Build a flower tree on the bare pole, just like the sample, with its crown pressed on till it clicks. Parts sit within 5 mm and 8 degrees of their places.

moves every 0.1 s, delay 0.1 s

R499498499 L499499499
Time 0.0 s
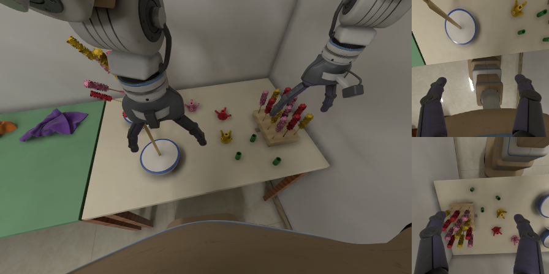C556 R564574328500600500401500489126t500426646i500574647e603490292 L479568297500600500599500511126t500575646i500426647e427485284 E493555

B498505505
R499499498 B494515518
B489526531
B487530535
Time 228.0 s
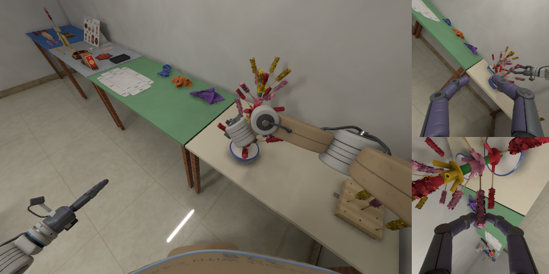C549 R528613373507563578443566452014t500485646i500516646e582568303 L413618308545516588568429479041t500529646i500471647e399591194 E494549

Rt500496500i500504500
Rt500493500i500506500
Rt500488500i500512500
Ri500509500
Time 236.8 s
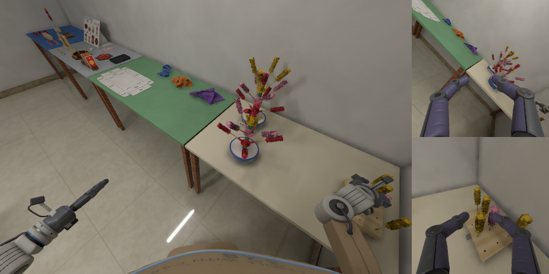C549 R654634310584544531535500406041t500471646i500528646e581605235 L413618308545516588568430479041t500529646i500471647e398591195 E494549

hold
R504506500t500502500i500498500
R507514502t500503499i500496499
R509519503t500500501i500499500
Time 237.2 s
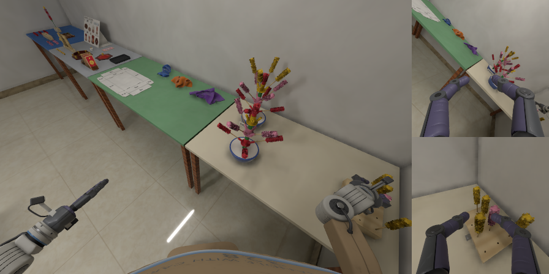C549 R655637310584544531535500406039t500472646i500528646e582605235 L413618308545516588568429479041t500529646i500471647e398591195 E494549

R509519504t500503499i500495499
R508516503t500504501i500497501
R506513502t500505500i500496501
R504507501t500504501i500496501
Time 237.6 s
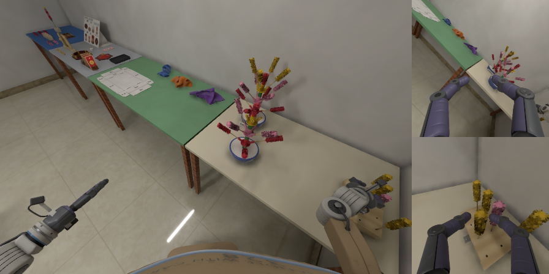C549 R658644312584544531535500406032t500475646i500524646e583605238 L413618308545516588568430479041t500529646i500471647e398591195 E494549

Rt500505500i500495500
R500499499t500505500i500494500
Rt500506500i500494500
Rt500502499i500497499
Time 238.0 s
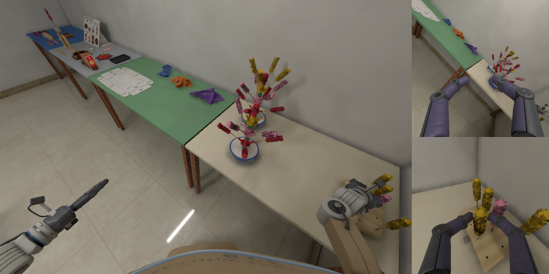C549 R659646312584544531535500406023t500480646i500519647e583605239 L413618308545516588568430479041t500529646i500471647e398591195 E494549

R500497499t500505498i500492497
R500489500t500508497i500487495e504499498
R499479501t500509497i500487495e505499498
R493473505t500510496i500487495e500500502
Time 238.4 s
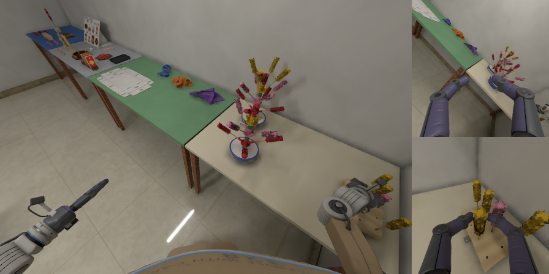C549 R659643312584544531535500406019t500481646i500517646e584605238 L413618308545516588568430479041t500529646i500471647e398591195 E494549

R485471511501499499500e495501506
R477472520502493496500t500509497i500488496
R473473528503487494500
R473475531504484493500
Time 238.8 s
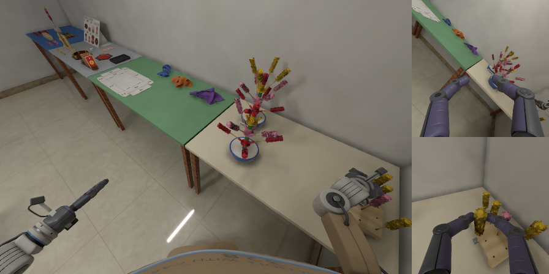C549 R651632319583541538542500409016t500483645i500516646e583605239 L413618308545516588568430479041t500529646i500471647e398591195 E494549

R475475530504483492500
R476474530504482492500
R478475529504482493500
R478474529504481493500e520494494
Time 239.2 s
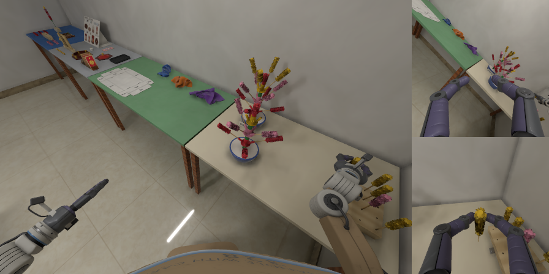C549 R640621333575529559562499422015t500484645i500515646e584605237 L413618308545516588568429479041t500529646i500471647e398591195 E494549

R478475528504482493500e523493495
R478475527504482493500
R477475526504482493500
R474475524503481493500
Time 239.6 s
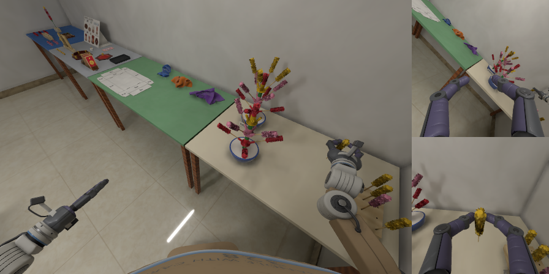C549 R630610346559519578580495441014t500484645i500515645e592602236 L413618308545516588568430479041t500529646i500471647e398591195 E494549

R474476521503482493500
R473477518503482493500
R470478516502481493500
R467478513502481493500
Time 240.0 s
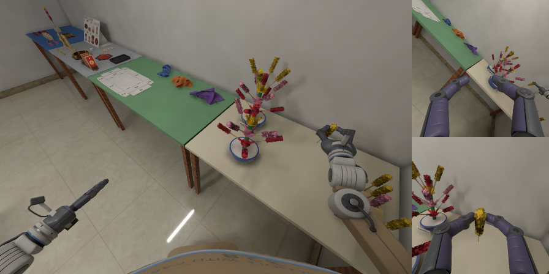C549 R618600356538510592592487463014t500484645i500515645e601599236 L413618308545516588568430479041t500529646i500471647e398591195 E494549

R467479511502482494500
R465480509501482494500e524485505
R462480506501481493500
R459481503501481493500
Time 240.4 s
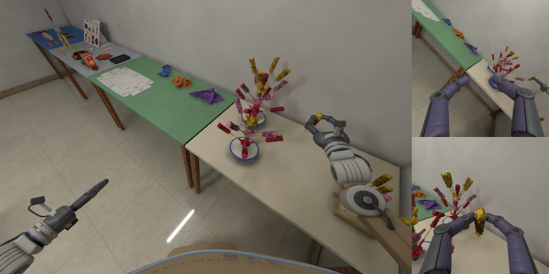C549 R603592361514506599597479488014t500484645i500515645e609594237 L413618308545516588568430479041t500529646i500471647e398591195 E494549

R458482500500481494500
R456482497499481494500
R454483495499481494500
R453484494499481494500
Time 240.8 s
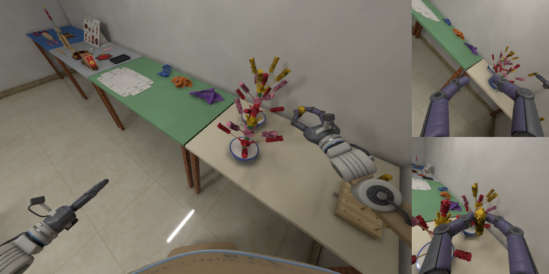C549 R583585361487507599594469515014t500484645i500515645e617588241 L413618308545516588568430479041t500529646i500471647e398591195 E494549

R452484493499481494500
R452485492499481494500e513484522
R453485493499482494500
R457487495499483494500
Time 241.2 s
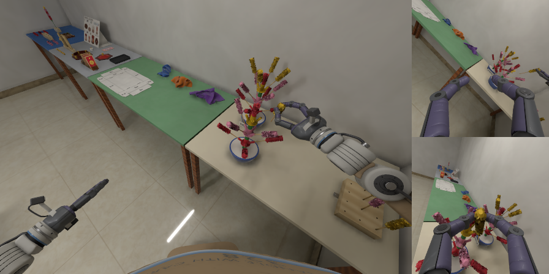C549 R562579358462511592584462539014t500484645i500515645e622582248 L413618308545516588568430479041t500529646i500471647e398591195 E494549

R462490497499484495500
R473499500499488496500
R485505503500493498500
R494504503500497499500
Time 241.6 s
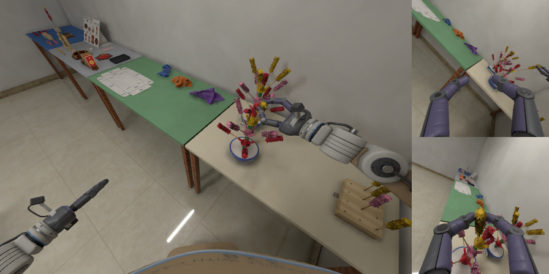C549 R548577358446515583572457555014t500484645i500515645e623579258 L413618308545516588568430479041t500529646i500471647e398591195 E494549

hold
R500499499
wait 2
R500501501501500499500
R499503502
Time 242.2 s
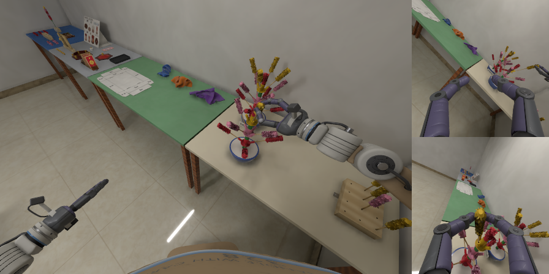C549 R547578359445515582571457556014t500484645i500515645e622580259 L413618308545516588568430479041t500529646i500471647e398591195 E494549

R499503502i500491497
R501503502
R502504502
R501505502
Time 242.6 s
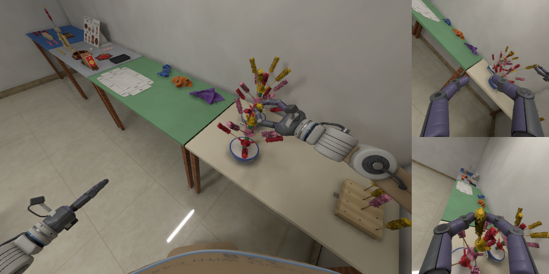C549 R547580360445515582570456555014t500484645i500515645e621581260 L413618308545516588568430479041t500529646i500471647e398591195 E494549

R501506503
R502507504
R502508504
R502509504t500508497i500490497
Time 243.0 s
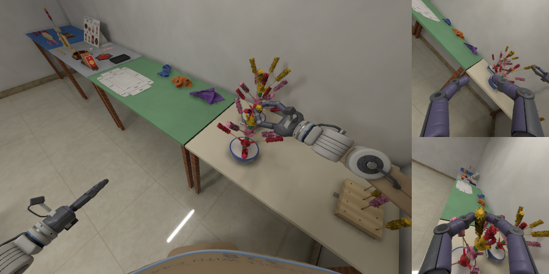C549 R547583362445515582570456556014t500484645i500515646e620582260 L413618308545516588568430479041t500529646i500471647e398591195 E494549

R502508503
R501506503
R501504502
R501503501
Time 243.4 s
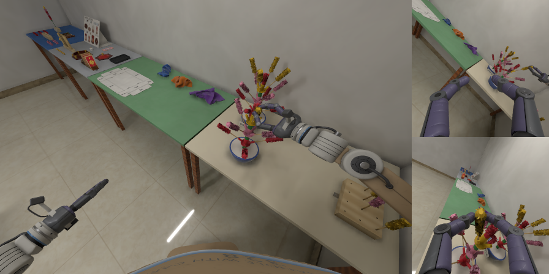C549 R548587364445515582570456556014t500484645i500515646e618583260 L413618308545516588568430479041t500529646i500471647e398591195 E494549

hold
hold
hold
Rt500506498i500492498
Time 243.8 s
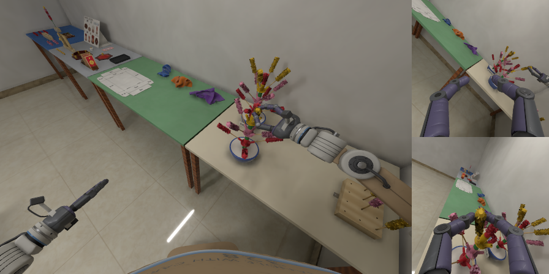C549 R548588364445515582570456555014t500484645i500515646e618584260 L413618308545516588568430479041t500529646i500471647e398591195 E494549

Rt500502499i500497499
Rt500499500i500501500
Rt500497500i500503500
Rt500495500i500505500
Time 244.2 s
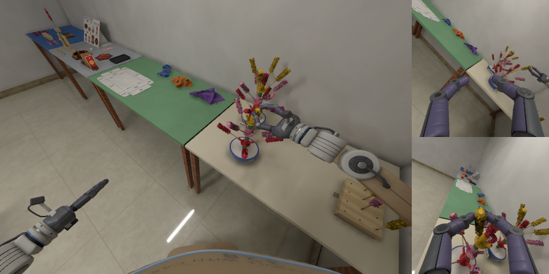C549 R548588364445515582570456555016t500483646i500516646e618584260 L413618308545516588568430479041t500529646i500471647e398591195 E494549

Rt500488500i500513500
Rt500490500i500511500
hold
Ri500503500
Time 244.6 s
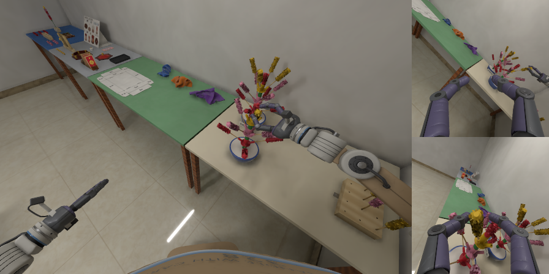C549 R548588364445515582570456555036t500473646i500526646e618584260 L413618308545516588568430479041t500529646i500471647e398591195 E494549

hold
R501498498
R505496491
R511493483500501500500
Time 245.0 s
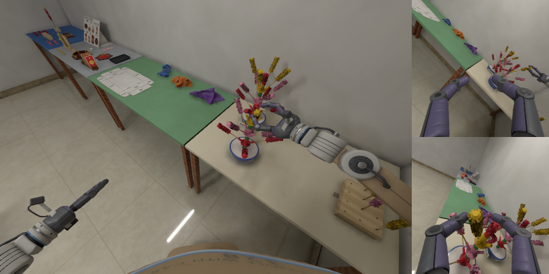C549 R548588364445515582570456555041t500471646i500528646e618584260 L413618308545516588568430479041t500529646i500471647e398591195 E494549

R520495477500504501500
R528499476501508502500
R535506480501513504500
R539513485501517505500
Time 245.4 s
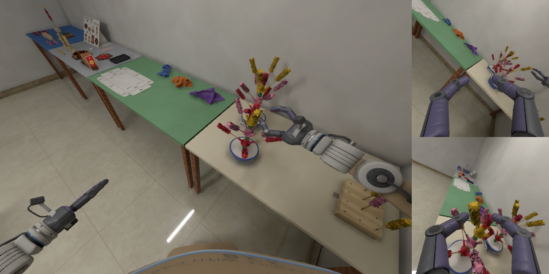C549 R556587356450515585574457551041t500471646i500528646e624580250 L413618308545516588568430478041t500529646i500471647e398591195 E494549

R540516489501518505500e493509466
R541517490501519505500e488511469
R540517490501519505500e484513471
R540517490501519505500e481515474
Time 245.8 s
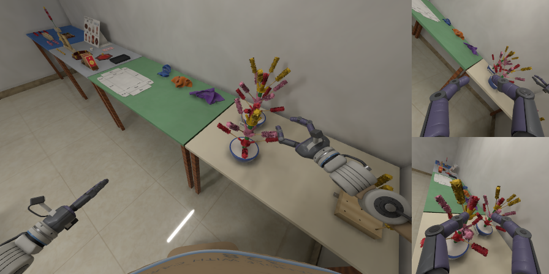C549 R574593351471511595587462531041t500471646i500528646e622583235 L413618308545516588568430479041t500529646i500471647e398591195 E494549

R540517490501520505500e479515477
R539517489501520506500
R538517488501519506500
R538517488500519505500
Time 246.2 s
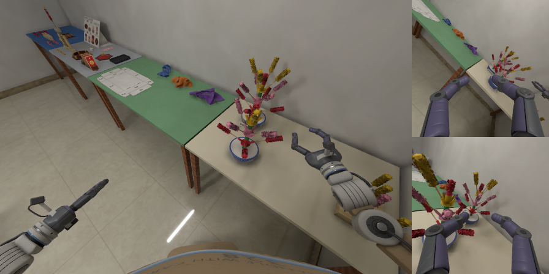C549 R591601347497508600595469506041t500471646i500528646e614588226 L413618308545516588568430479041t500529646i500471647e398591195 E494549

R537517486500519505500
R536516485501519505500
R536516483501519505500
R535517482501519505500
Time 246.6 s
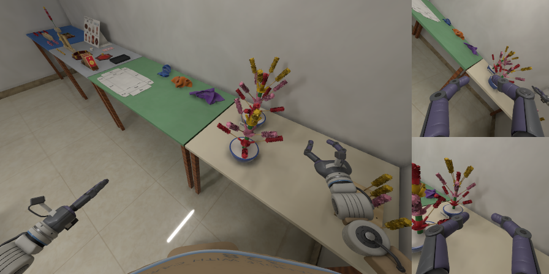C549 R608608341523508597595477480041t500471646i500528646e605593220 L413618308545516588568430479041t500529646i500471647e398591195 E494549

R535517481500519505500
R535516481500519505500
R533515480501519505500
R534516478501519506500e483508503
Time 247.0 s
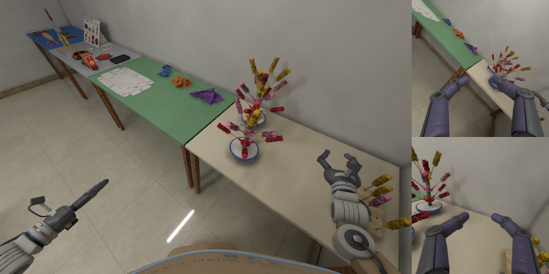C549 R623616333547511588588483455041t500471646i500528646e596597218 L413618308545516588568430479041t500529646i500471647e398591195 E494549

R533516476501519506500
R533515476501518505500
R532516475500519505500
R532516474500519505500
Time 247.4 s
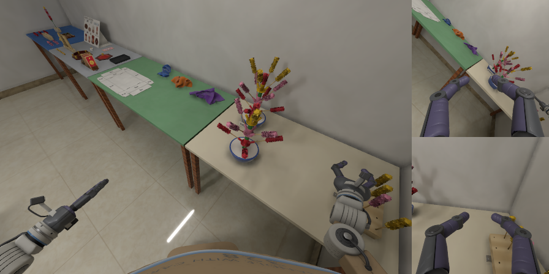C549 R638623323567514573574491433041t500471646i500528646e589600219 L413618308545516588568430479041t500529646i500471647e398591195 E494549

R532516474500519505500
R533516474501518505500
R531515476501517506500
R528514478500516505500
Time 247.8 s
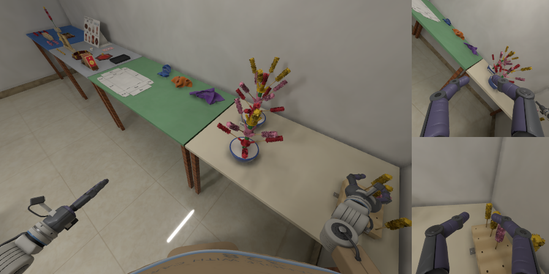C549 R652630312583519552554496416041t500471646i500528646e584603223 L413618308545516588568430479041t500529646i500471647e398591195 E494549

R523511481500514504500
R517508486500511503500
R509504492500506502500
hold
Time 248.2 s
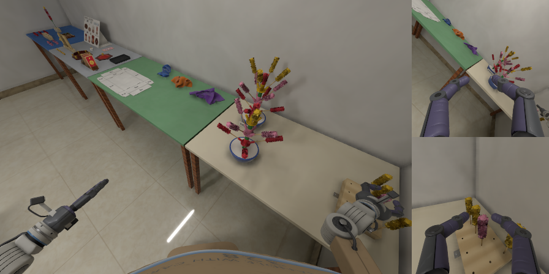C549 R662636303591524535536500407041t500471646i500528646e582604229 L413618308545516588568430479041t500529646i500471647e398591195 E494549

hold
hold
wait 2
R501499501
Re504499500
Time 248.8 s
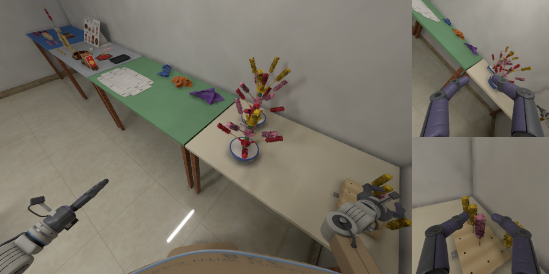C549 R662636303591525533535500406041t500471646i500528646e582604230 L413618308545516588568430479041t500529646i500471647e398591195 E494549

hold
hold
hold
R503506500
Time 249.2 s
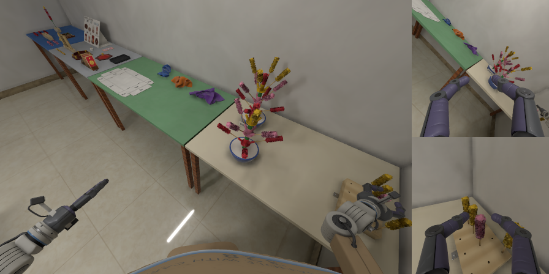C549 R663636303591524533535500406041t500471646i500528646e583604230 L413618308545516588568430479041t500529646i500471647e398591195 E494549

R508513501t500503500i500495499
R511517502t500502500i500498500
R511518502t500502500i500496500
R510515502t500503501i500497501
